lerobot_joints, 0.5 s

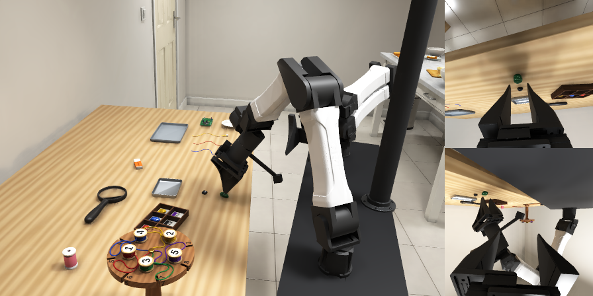R joints 55 -65 176 -6 82 4, 183 -78 131, 43 86 -27, -88 47 10, 75. L joints 49 26 108 24 116 46, 367 15 36, 55 3 -83, -3 100 1, 33. Camera 121 993 609, 24 -88 -41, -96 -28 3
{"right_j1.pos": 55.0, "right_j2.pos": -64.8, "right_j3.pos": 176.3, "right_j4.pos": -5.7, "right_j5.pos": 81.9, "right_j6.pos": 3.7, "right_grip.pos": 100, "left_j1.pos": 49.1, "left_j2.pos": 26.0, "left_j3.pos": 107.9, "left_j4.pos": 23.7, "left_j5.pos": 115.8, "left_j6.pos": 45.6, "left_grip.pos": 44}

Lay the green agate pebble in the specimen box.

{"right_j1.pos": 55.0, "right_j2.pos": -64.8, "right_j3.pos": 176.3, "right_j4.pos": -5.7, "right_j5.pos": 81.9, "right_j6.pos": 3.7, "right_grip.pos": 100, "left_j1.pos": 48.2, "left_j2.pos": 29.3, "left_j3.pos": 109.0, "left_j4.pos": 18.3, "left_j5.pos": 115.5, "left_j6.pos": 44.9, "left_grip.pos": 44}
